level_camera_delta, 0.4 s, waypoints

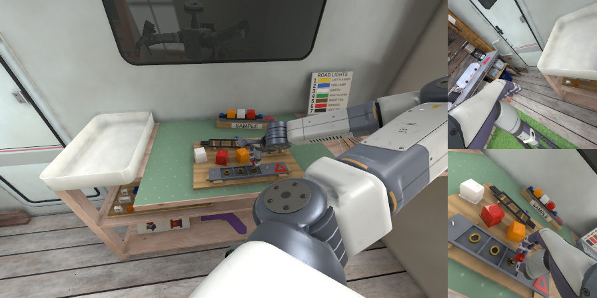R 126 475 511, -1 100 0, -13 0 99, 13, tips 15 32 124, 24 60 125, 6 60 126, -10 43 56, -22 42 51. L -493 295 210, 0 100 0, 86 0 -52, 96, tips 15 12 123, 21 -106 124, 4 -106 125, -13 -107 122, -28 -104 102. Base. Head -59 39. Camera 553, 0 63 78, 100 0 0

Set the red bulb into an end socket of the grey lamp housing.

R500506498500500500487t502515495i498492497m500491497r500499500l501499501 B500500500
